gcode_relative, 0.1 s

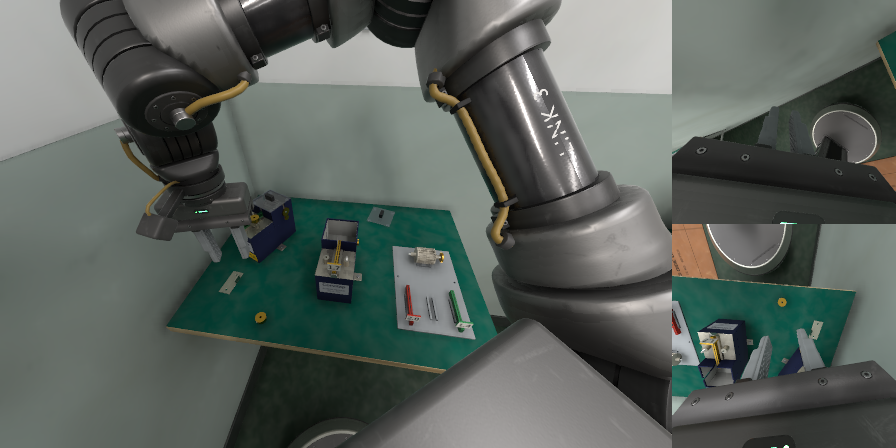R 436 12 234, -1 0 -100, 29 96 0, 36. L 300 250 322, 0 52 -85, 21 -83 -51, 16. Base. Head -26 42. Camera 126 -37 526, 67 -33 -66, -44 -90 0

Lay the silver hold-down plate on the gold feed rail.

T1 G91 G1 X13.2 Y2.9 Z-18.0 A0.1 B-0.1 C-2.7 S22.2
